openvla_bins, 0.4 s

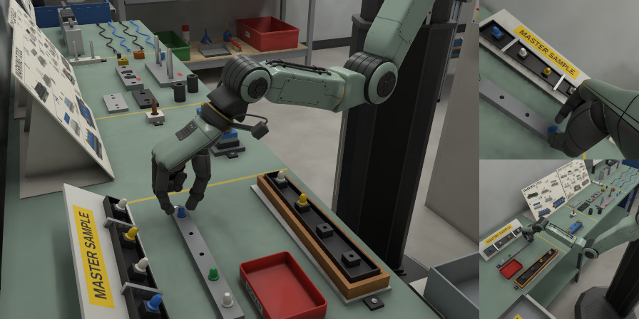R -111 83 874, -7 89 46, -92 12 -37, 9, tips 19 36 148, 21 77 150, 8 52 89, -13 48 80. Base. Camera 1416, 0 -88 -48

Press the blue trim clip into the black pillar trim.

128 129 129 128 128 128 20 128 128 128 128 128 128 128 128 128 128 128 128 128 128 128
